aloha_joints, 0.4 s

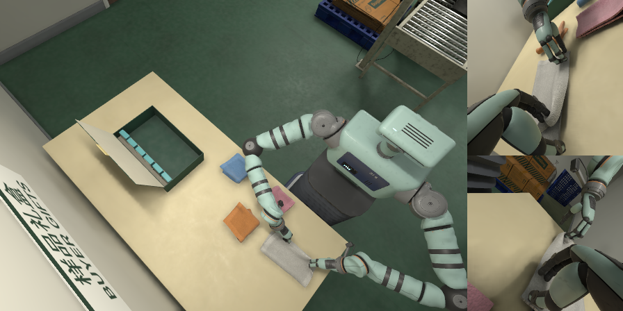R joints 57 45 -61 101 101 -64 -16, 430 -50 22, 0 0 -100, -1 100 0, 25, tips 13 21 104, 18 58 105, 3 59 105. L joints 72 68 -90 125 50 -44 63, 419 140 37, 0 0 -100, -71 71 0, 40, tips 13 -13 104, 18 -67 105, 4 -65 106. Torso joints 238. Base. Camera 766 -162 1257, -34 -23 -91, -69 72 7
[1.262, 1.191, -1.576, 2.180, 0.875, -0.769, 1.096, 0.50, 0.013, -0.013, 0.104, 0.018, -0.067, 0.105, 0.004, -0.065, 0.106, 0.989, 0.782, -1.071, 1.770, 1.756, -1.112, -0.284, 0.31, 0.013, 0.021, 0.104, 0.018, 0.058, 0.105, 0.003, 0.059, 0.105, 0.238, 0.000, 0.000, 0.000]

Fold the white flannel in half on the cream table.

[1.262, 1.191, -1.576, 2.181, 0.874, -0.769, 1.096, 0.49, 0.013, -0.013, 0.104, 0.017, -0.065, 0.105, 0.003, -0.066, 0.105, 0.985, 0.781, -1.071, 1.766, 1.755, -1.110, -0.290, 0.32, 0.013, 0.020, 0.104, 0.018, 0.058, 0.105, 0.003, 0.059, 0.105, 0.238, 0.000, 0.000, 0.000]
